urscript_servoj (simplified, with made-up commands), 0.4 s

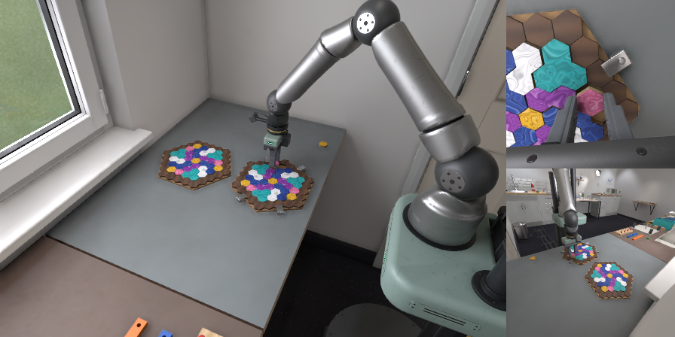R joints 30 46 11 101 -13 35 -11, 531 -198 40, 0 0 -100, 0 -100 0, 28. Torso joints 530. Base. Camera 241 709 748, 30 -73 -62, -92 -40 3
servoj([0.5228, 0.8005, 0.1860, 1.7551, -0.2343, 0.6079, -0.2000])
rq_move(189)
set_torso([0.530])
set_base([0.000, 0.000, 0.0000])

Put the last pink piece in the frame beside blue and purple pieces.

servoj([0.5171, 0.8081, 0.1814, 1.7529, -0.2330, 0.6018, -0.1900])
rq_move(209)
set_base([0.000, 0.000, -0.0001])
